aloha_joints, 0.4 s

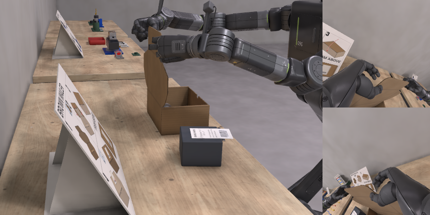R joints 82 33 -71 63 130 -31 28, 684 -70 303, 0 98 -22, 100 0 0, 22, tips 15 28 124, 24 65 126, 6 66 125, -10 40 66, -21 39 60. L joints 68 27 -22 51 99 -62 24, 687 195 300, 0 -98 -21, -100 0 0, 22, tips 15 -28 124, 24 -65 125, 6 -65 125, -10 -40 66, -22 -39 60. Torso joints 303. Base. Camera 979 1391 495, -22 -93 -31, -97 23 1
[1.179, 0.479, -0.379, 0.899, 1.725, -1.086, 0.424, 0.23, 0.015, -0.028, 0.124, 0.024, -0.065, 0.125, 0.006, -0.065, 0.125, -0.010, -0.040, 0.066, -0.022, -0.039, 0.060, 1.440, 0.574, -1.237, 1.096, 2.269, -0.538, 0.491, 0.23, 0.015, 0.028, 0.124, 0.024, 0.065, 0.126, 0.006, 0.066, 0.125, -0.010, 0.040, 0.066, -0.021, 0.039, 0.060, 0.303, 0.000, 0.000, 0.000]

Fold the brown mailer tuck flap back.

[1.180, 0.479, -0.380, 0.899, 1.724, -1.086, 0.424, 0.23, 0.015, -0.028, 0.124, 0.024, -0.066, 0.125, 0.007, -0.065, 0.125, -0.010, -0.040, 0.066, -0.022, -0.039, 0.060, 1.435, 0.568, -1.240, 1.094, 2.267, -0.524, 0.503, 0.23, 0.015, 0.028, 0.125, 0.024, 0.065, 0.125, 0.006, 0.066, 0.125, -0.010, 0.040, 0.066, -0.021, 0.039, 0.060, 0.303, 0.000, 0.000, 0.000]
